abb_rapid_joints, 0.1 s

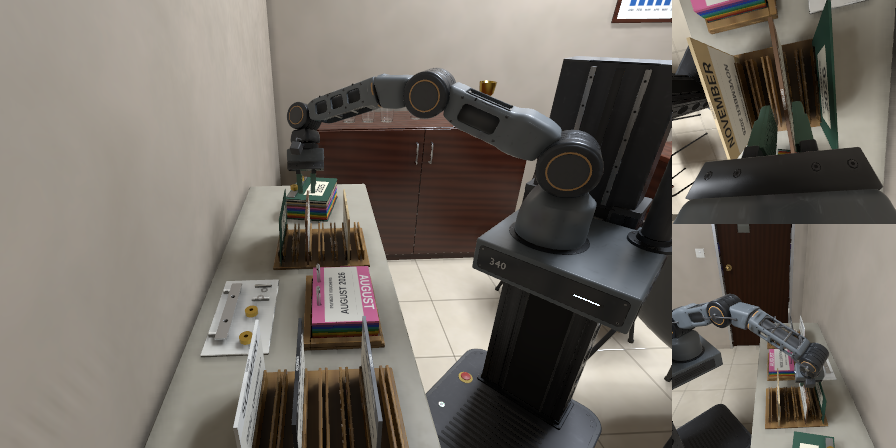R joints 72 62 49 21 83 54, 302 -532 173, 28 31 -91, 75 -66 0, 22. Torso joints 546. Base. Camera 908 212 569, -61 -64 -46, -72 70 -1
MoveAbsJ [72.3,61.8,48.7,21.5,83.3,54.2], vmax, fine, tool0;
g_MoveTo 21.9;
Set_torso [546.4];
Set_base [0.0,0.0,0.0];

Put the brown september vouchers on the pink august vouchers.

MoveAbsJ [72.3,63.6,49.2,21.6,81.2,53.4], vmax, fine, tool0;
